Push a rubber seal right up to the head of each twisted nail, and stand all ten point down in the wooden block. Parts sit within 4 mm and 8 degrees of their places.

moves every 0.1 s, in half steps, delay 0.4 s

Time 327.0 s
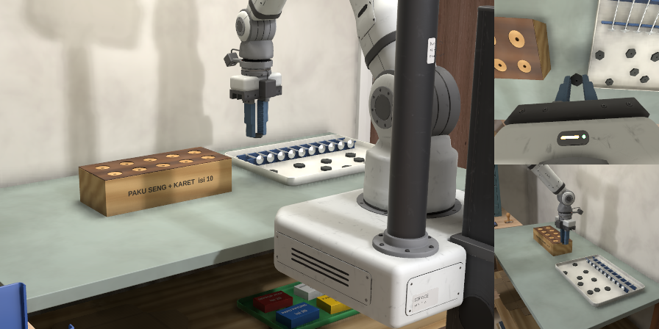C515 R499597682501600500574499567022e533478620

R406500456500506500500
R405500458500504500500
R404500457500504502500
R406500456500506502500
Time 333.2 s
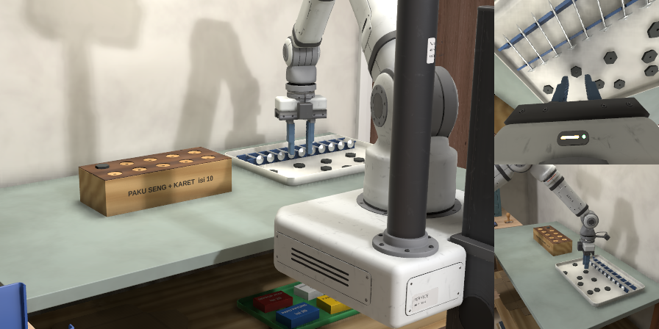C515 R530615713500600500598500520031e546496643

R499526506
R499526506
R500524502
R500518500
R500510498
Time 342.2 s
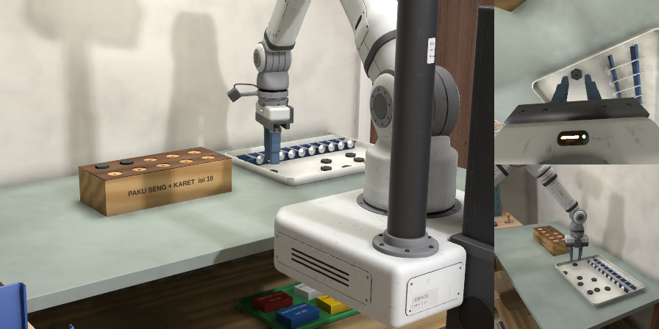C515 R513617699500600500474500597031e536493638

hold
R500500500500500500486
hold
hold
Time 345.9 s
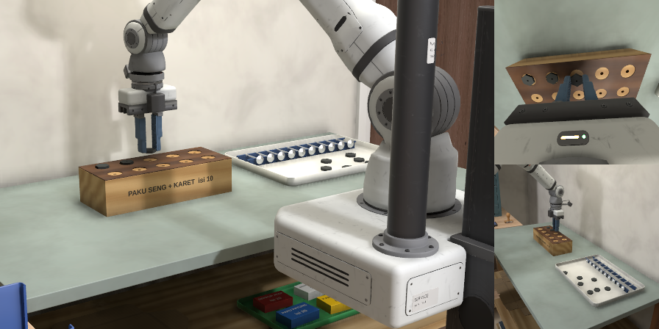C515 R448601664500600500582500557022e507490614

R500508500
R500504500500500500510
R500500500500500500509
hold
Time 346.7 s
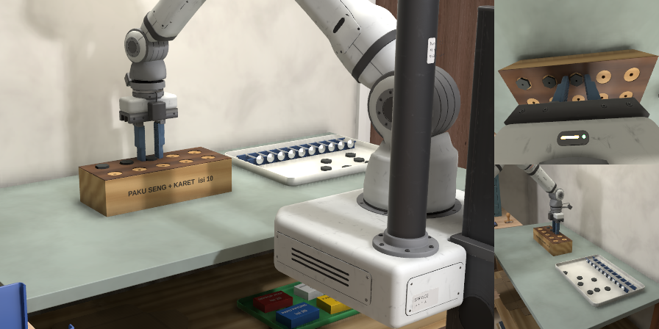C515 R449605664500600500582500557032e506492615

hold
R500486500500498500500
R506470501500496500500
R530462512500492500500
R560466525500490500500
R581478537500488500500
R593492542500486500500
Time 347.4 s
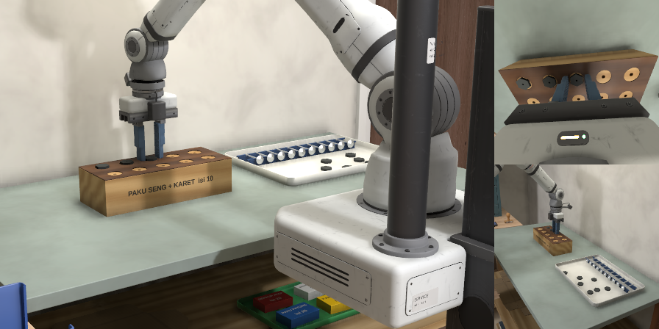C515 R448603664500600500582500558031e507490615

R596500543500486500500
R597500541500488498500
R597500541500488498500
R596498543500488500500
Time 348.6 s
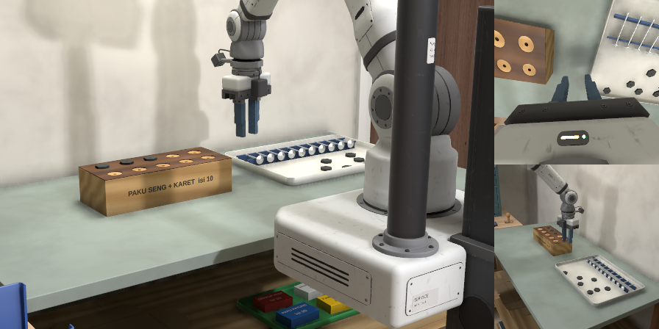C515 R504597689500600500563500578031e537480624

R593516540500488500500
R587534538500488500500
R570556532
R548570522
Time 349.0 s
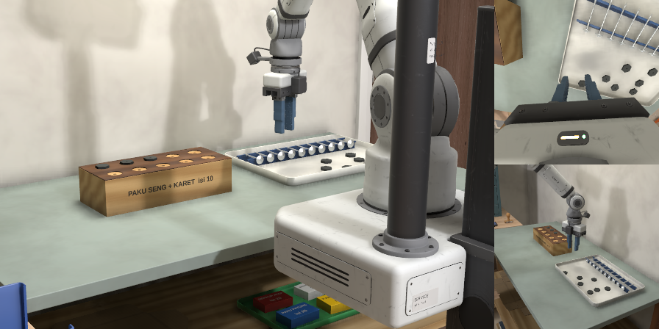C515 R525598698500600500555500584031e546481629

R526562511
R510542502
R502518500
hold
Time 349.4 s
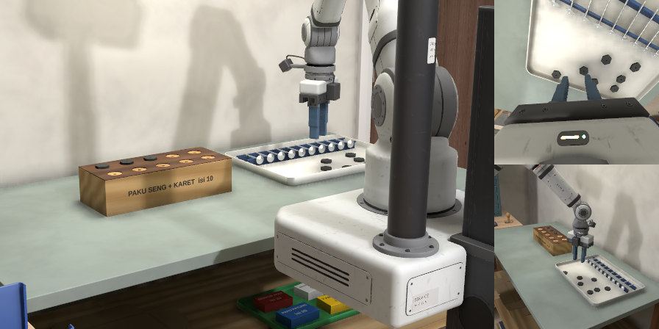C515 R542607706500600500549501587031e553488638

R500500500
hold
hold
R500508500
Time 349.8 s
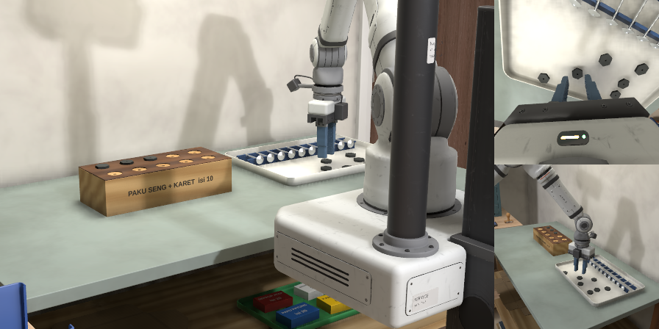C515 R544615707500600500549500587031e553491641

R500516500
R502526500
R502528500
R502526500
R500518500
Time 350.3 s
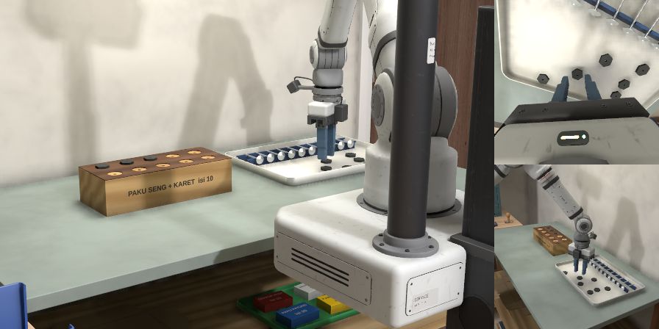C515 R544616707500600500549500587031e553492641

R500510500
hold
hold
R500498498502500500486
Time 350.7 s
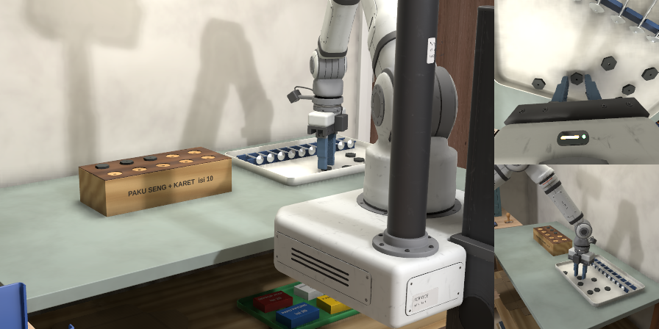C515 R545622707500600500549500587031e553495644

hold
hold
hold
hold
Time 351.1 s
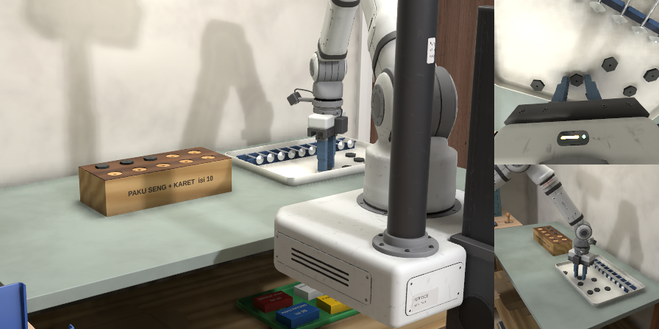C515 R545622707500600500549500587031e553495644

hold
R500486500500500500494
R500466500
R494436499500506500500
R485414494498510500500
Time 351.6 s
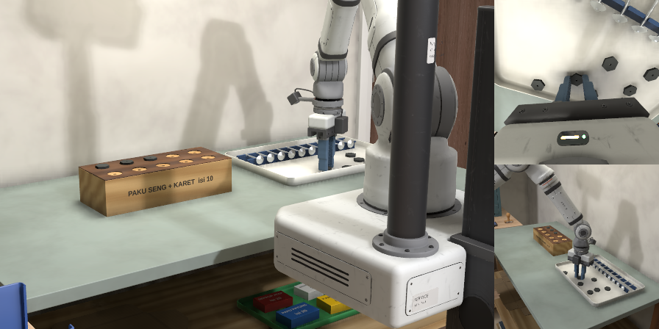C515 R545622707500600501549499587023e553495644

R465410485498512500500
R442422475500512500500
R422448466500514500500
R408472463500514500500
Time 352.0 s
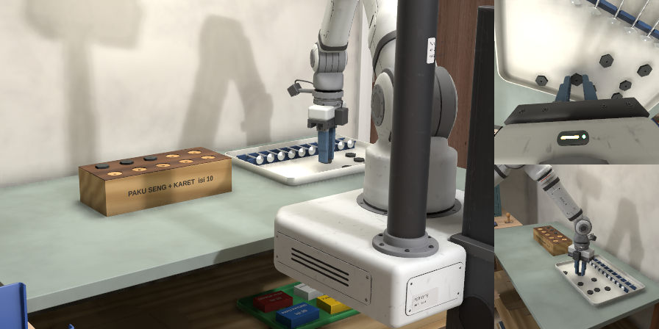C515 R544612707500600501552499586022e553488638

R403490461500514500500
R401498459500512500500
R401500459500512502500
R403500459500514502500
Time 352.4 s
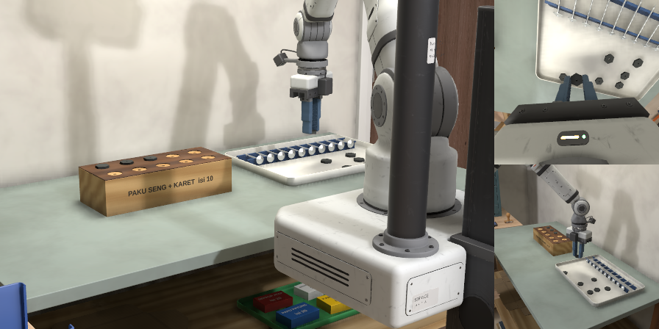C515 R530598701500600501560499580022e546481629

R403500459500514500500
R401500459500512500500
R401500461500512502500
R401500461500514502500
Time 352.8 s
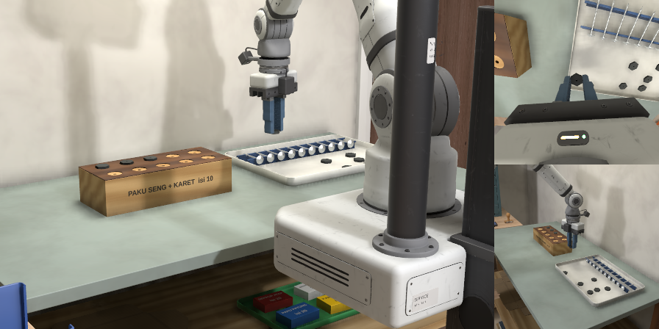C515 R508597692500600501567499574022e536480624

R401500459500514500500
R401500459500512500500
R404502462500512502500
R414506464500512502500
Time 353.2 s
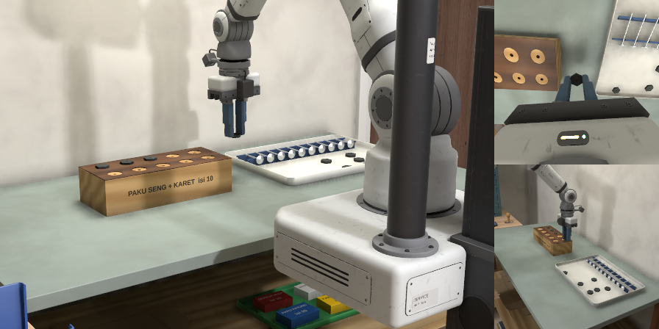C515 R487597683500600501575500567022e526482621

R440514475500508500500
R468520486
R489514495
R498504500
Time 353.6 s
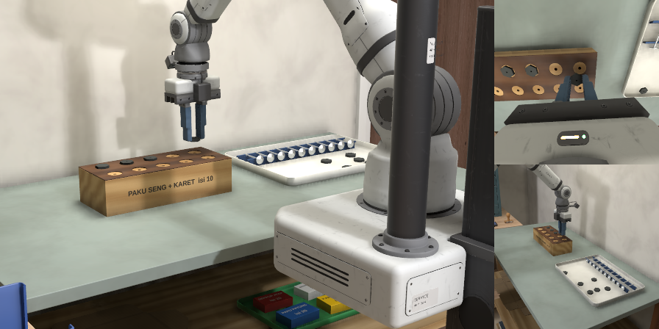C515 R466598675500600500581500559022e515486617

hold
hold
hold
R501510502
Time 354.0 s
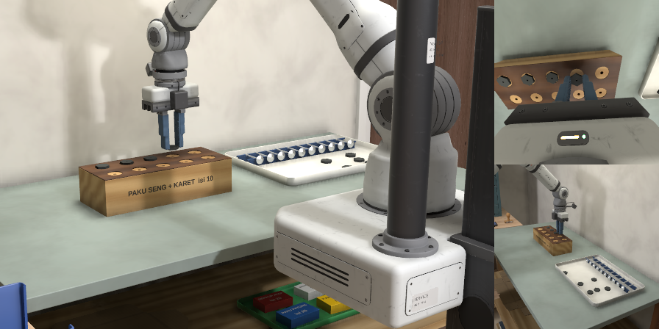C515 R459601672500600500582499557022e512488617

R501518502
R501518502
R500512500
R500508500
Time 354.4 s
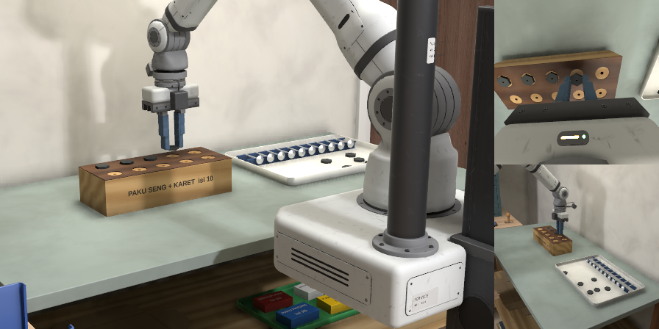C515 R460602672500600500582499557022e512488618

R500504500500500500510
R500500500500500500509
R500500500
hold
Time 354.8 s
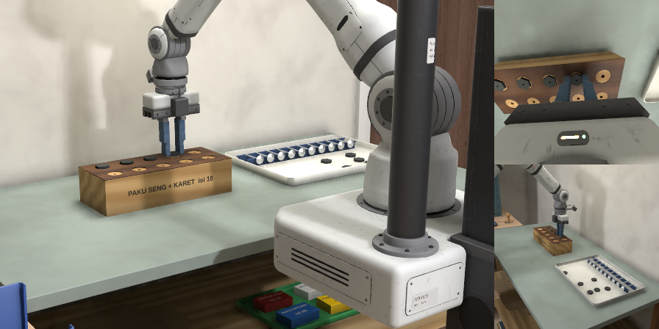C515 R460605672500600500582499557022e511490619

hold
hold
R502484500
R507468504
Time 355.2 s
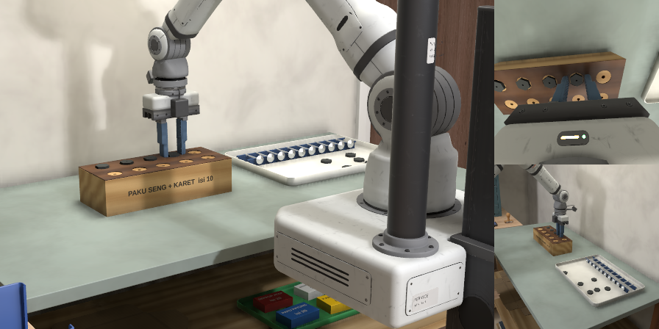C515 R460605672500600500582499557031e511490619

R532462518500498500500
R563468536500496500500
R584482550500496500500
R594492554500496500500
R595498555500496500500
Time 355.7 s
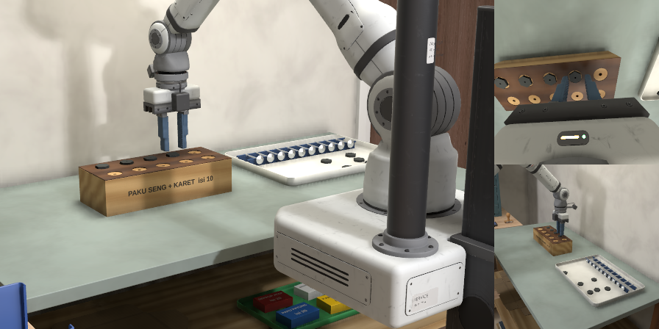C515 R462600674500600501582499558031e514487618

R597500555500496500500
R597500555500496500500
R595500555500496500500
R595500555500496500500
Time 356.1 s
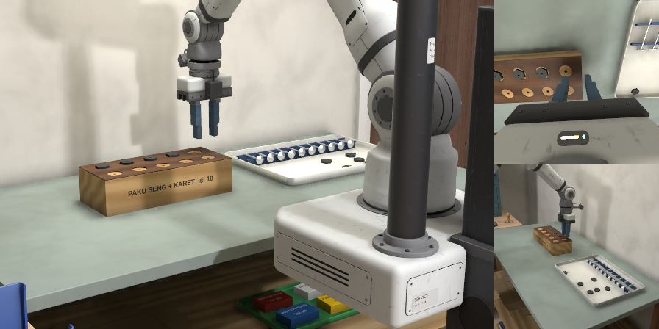C515 R482597685500600500580500560031e524484623

R595500557
R595498557500496498500
R595500555500496498500
R595500555500496500500
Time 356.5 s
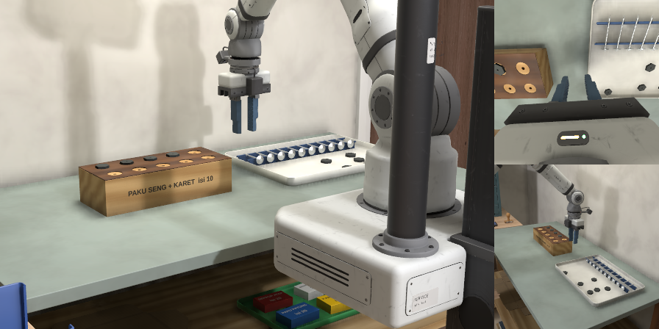C515 R503598697499600500578500563031e535484628

R595504555500496500500
R593514556
R588530553500496498500
R572554543
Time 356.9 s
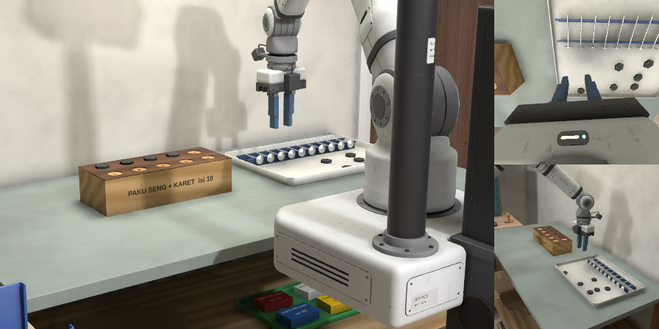C515 R524597710500600500576500565031e544487635

R552570530
R529564518
R511546507
R502522500502500500500
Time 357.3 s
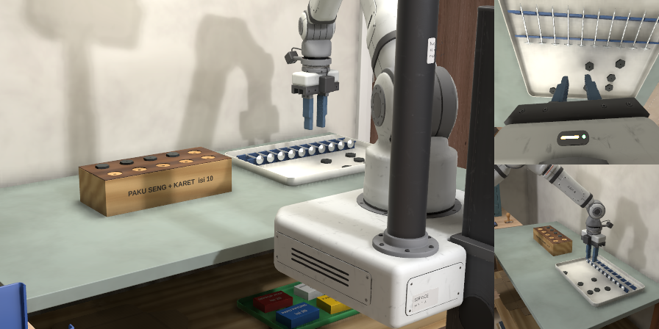C515 R542604721500600500574500567031e553494643

hold
hold
hold
R500508502
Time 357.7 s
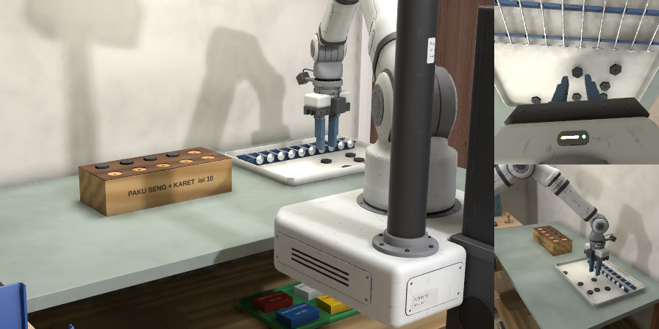C515 R546615723500600500574500567031e554501648

R500518502
R500526502
R501528502
R501524502
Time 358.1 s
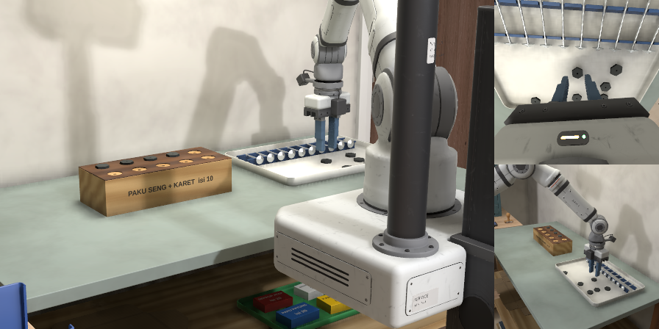C515 R546615723500600500574500567031e554501648

R500518502
R500508500
hold
R500500500
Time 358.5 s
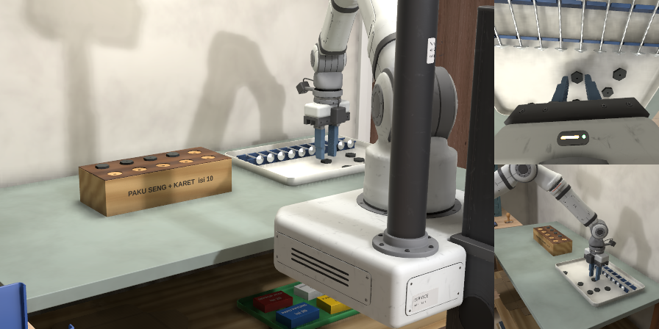C515 R546621723500600500574500567031e554504651

R500500500500500500486
hold
hold
hold
hold
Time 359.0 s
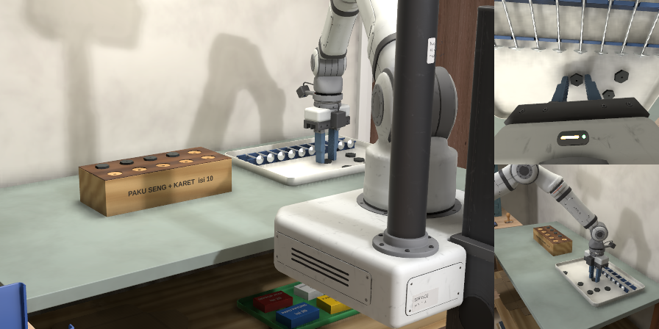C515 R546622724500600500574500567031e554505651

hold
hold
R500500500500500500494
hold
hold
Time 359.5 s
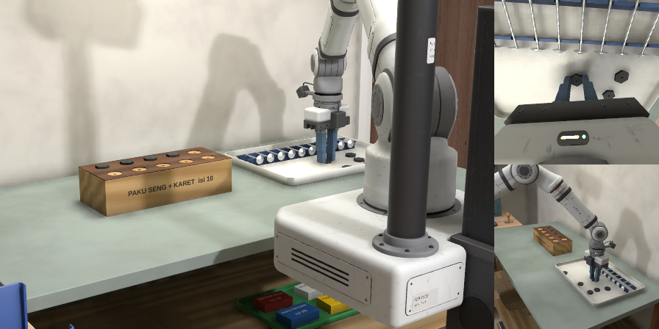C515 R546622724500600500574500567022e554505651

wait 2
R500482500
R498460500
R493430494500502500500
R483410487500504500500
R459410475500504500500
R435426463498504500500
R417454452498504500500
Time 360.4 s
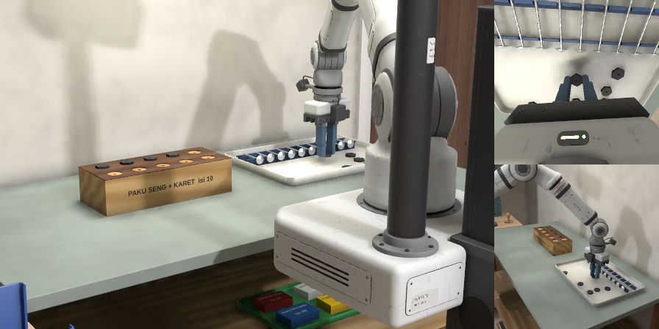C515 R546614723500600500575500566022e554500648

R408478446500504500500
R403492443500504500500
R401498442500504500500
R401500444500504502500
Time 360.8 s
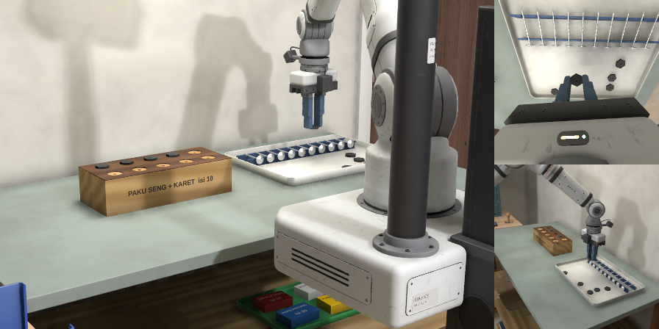C515 R533598716500600500577500564022e548490639

R403500445500504502500
R403500443500504500500
R403500443500504500500
R403500443500504502500
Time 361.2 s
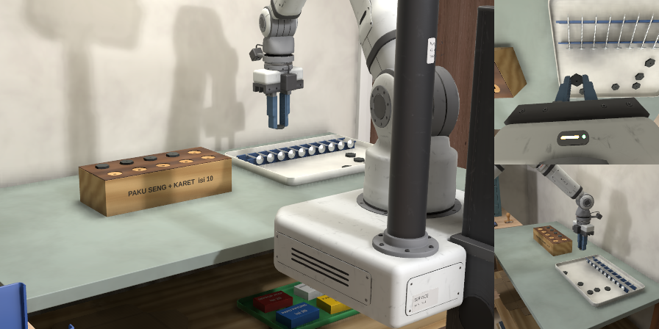C515 R511597704500600501579499562022e538486632

R403500445500504502500
R405500445498504500500
R412504449498504500500
R437514464
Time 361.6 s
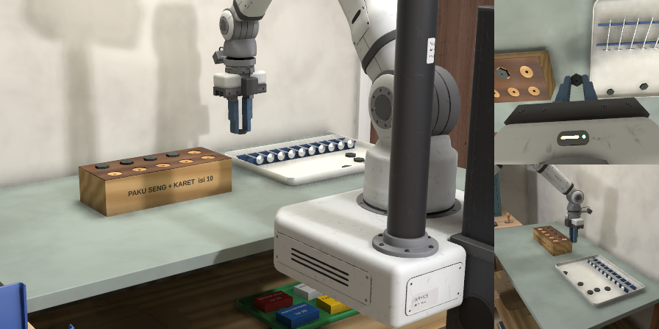C515 R490598691500600501581499559022e528485625

R466522479
R487516493
hold
hold
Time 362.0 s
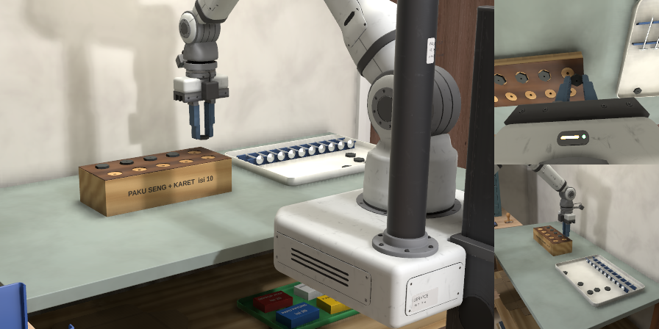C515 R472599681501600500582499557022e519486621

hold
hold
R502510500
R502520500
